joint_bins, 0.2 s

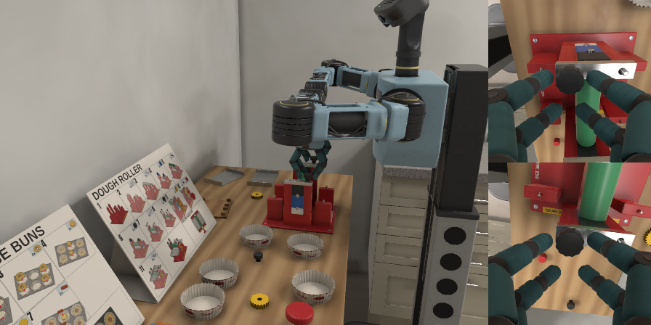R joints 100 43 -97 134 95 -85 80, 314 -99 180, 0 0 -100, 98 19 0, 32, tips 18 -23 131, 19 24 131, -19 17 129, -19 -17 130. L joints 93 37 -91 133 92 -89 -86, 308 73 181, 0 0 -100, 100 -2 0, 30, tips 19 23 131, 19 -23 131, -19 -15 129, -19 13 129. Torso joints 706. Base. Camera 159 1257 612, 27 -91 -32, -96 -28 -2

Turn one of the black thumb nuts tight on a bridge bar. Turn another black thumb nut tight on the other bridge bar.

126 125 131 123 128 127 38 69 128 128 128 128 128 128 128 128 128 128 127 128 130 131 127 125 129 129 208 69 128 128 128 128 128 128 128 126 129 128 130 129 127 128 128 128
